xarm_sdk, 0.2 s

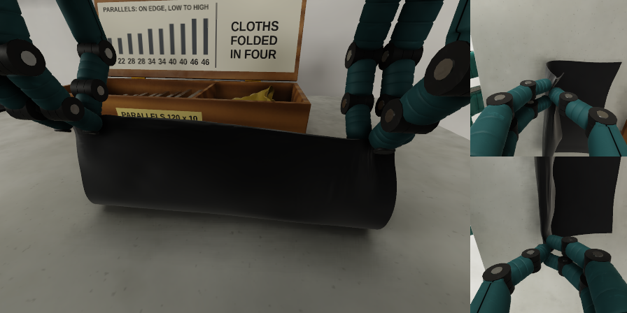R 329 -67 107, 2 1 -100, 100 0 2, 0, tips 0 -7 146, 12 5 147, -12 0 145. L 324 156 109, -2 0 -100, 100 0 -2, 0, tips 0 9 146, 12 -5 147, -12 -3 148. Base. Head 8 30. Camera 194 13 154, 86 12 -50, 14 -99 0
right.set_servo_cartesian([328.6, -67.5, 107.2, 178.7, -0.3, 89.8])
right.set_gripper_position(0)
right.move_thumb(0.0, -6.7, 145.7)
right.move_index(11.5, 5.5, 147.3)
right.move_middle(-11.5, 0.1, 145.1)
left.set_servo_cartesian([324.4, 155.8, 109.2, -179.0, 0.1, 90.3])
left.set_gripper_position(0)
left.move_thumb(0.0, 9.2, 146.1)
left.move_index(11.5, -4.7, 146.8)
left.move_middle(-11.5, -3.1, 147.7)
base.move(0.0, 0.0, 0.0)
head.move(8.1, 30.0)

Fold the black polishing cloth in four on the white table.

right.set_servo_cartesian([337.7, -67.2, 104.2, 178.7, -0.3, 89.8])
right.move_thumb(0.0, 1.5, 142.2)
right.move_index(11.5, -3.1, 144.0)
right.move_middle(-11.5, -2.3, 144.2)
left.set_servo_cartesian([332.5, 156.0, 106.2, -179.0, 0.1, 90.3])
left.move_thumb(0.0, -2.0, 141.2)
left.move_index(11.5, 2.9, 143.2)
left.move_middle(-11.5, 6.0, 142.8)
base.move(0.0, 0.2, 0.0)
head.move(8.0, 30.0)
